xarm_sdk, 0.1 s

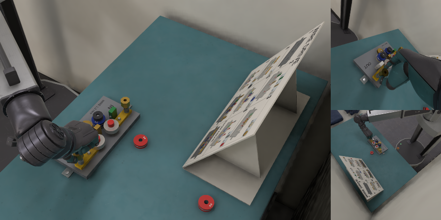R 723 -152 74, 0 0 -100, -40 92 0, 8, tips 15 29 122, 16 69 123, 6 36 87, -8 31 78, -18 32 70. Base. Camera 1230 -417 890, -41 48 -77, 75 66 1
arm.set_servo_cartesian([722.9, -152.0, 73.7, -179.9, 0.1, -156.4])
arm.set_gripper_position(73)
arm.move_thumb(15.1, 29.2, 122.0)
arm.move_index(15.6, 68.6, 122.9)
arm.move_middle(5.8, 35.8, 86.7)
arm.move_ring(-8.5, 31.2, 77.9)
arm.move_little(-18.2, 32.2, 69.9)
base.move(0.0, 0.0, 0.0)

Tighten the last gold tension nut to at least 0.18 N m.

arm.set_servo_cartesian([722.8, -152.0, 73.5, -179.9, 0.1, -167.4])
arm.set_gripper_position(0)
arm.move_thumb(17.1, 46.2, 115.0)
arm.move_index(17.6, 52.6, 118.9)
arm.move_middle(6.8, 34.0, 83.0)
arm.move_ring(-8.5, 30.3, 74.0)
arm.move_little(-16.2, 31.2, 65.9)
base.move(0.1, 0.1, 0.0)
